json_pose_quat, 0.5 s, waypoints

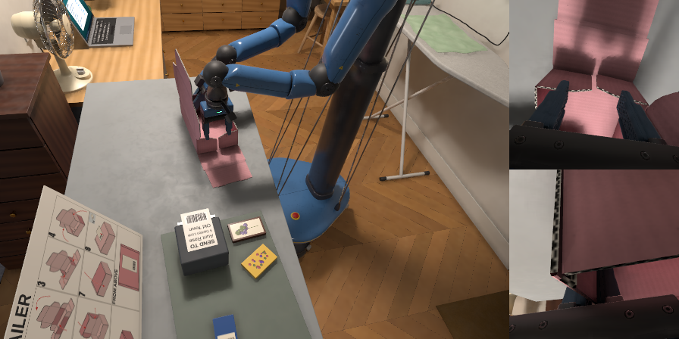R 518 -94 40, 59 4 -81, -8 100 0, 13. L 478 128 84, 0 0 -100, 100 8 0, 66. Base. Camera 649 909 833, -25 -60 -76, -95 30 7
{"right": {"position": [0.518, -0.094, 0.040], "rotation": [0.310, -0.038, 0.950, 0.010], "gripper": 0.013}, "left": {"position": [0.478, 0.128, 0.084], "rotation": [0.000, 0.677, 0.736, 0.002], "gripper": 0.066}, "base": [0.000, 0.000, 0.000]}

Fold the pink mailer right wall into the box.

{"right": {"rotation": [0.309, -0.038, 0.950, 0.008], "gripper": 0.000}, "left": {"position": [0.477, 0.128, 0.082], "rotation": [0.000, 0.678, 0.735, 0.001]}}
